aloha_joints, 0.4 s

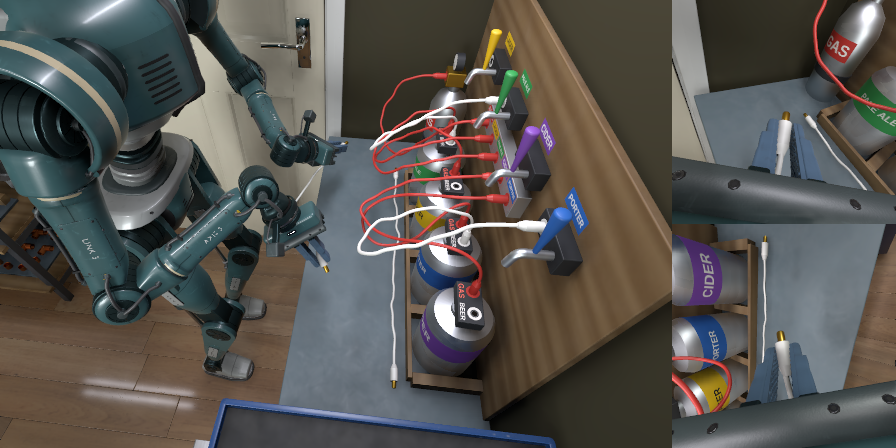R joints -1 16 -29 128 -6 -95 -75, 389 -158 200, 51 -7 -86, -83 -30 -47, 14. L joints 11 29 -60 106 -39 -105 -73, 393 255 155, 59 69 -43, 78 -63 7, 14. Torso joints 479. Base. Camera 454 -582 839, -5 63 -78, 99 10 2
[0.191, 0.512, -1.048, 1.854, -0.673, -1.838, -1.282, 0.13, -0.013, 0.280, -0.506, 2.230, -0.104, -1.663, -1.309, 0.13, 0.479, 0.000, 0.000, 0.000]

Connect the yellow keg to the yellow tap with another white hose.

[0.073, 0.447, -0.887, 2.103, -0.852, -1.770, -1.646, 0.00, 0.107, 0.167, -0.350, 2.361, 0.169, -1.749, -1.317, 0.00, 0.479, 0.000, 0.000, 0.000]
